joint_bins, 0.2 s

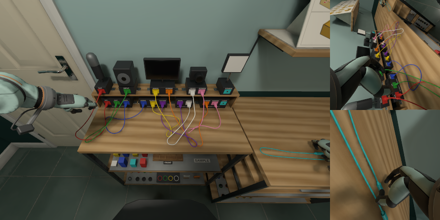R joints -8 49 32 88 62 -64 -14, 357 -686 834, -1 -44 -90, 100 -1 0, 12, tips 14 22 90, 15 57 92, 6 36 63. L joints 103 106 -101 130 104 -36 -23, 440 292 1027, 40 17 -90, -37 93 1, 10, tips 14 -23 90, 15 -56 91, 6 -37 62. Torso joints 243. Base. Head 0 41. Camera 141 -1 1366, 66 0 -75, 0 -100 0

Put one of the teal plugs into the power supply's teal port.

130 124 126 124 124 134 123 36 128 128 128 128 128 128 128 128 128 128 128 128 128 128 128 128 34 128 128 128 128 128 128 128 128 128 128 128 128 128 128 128
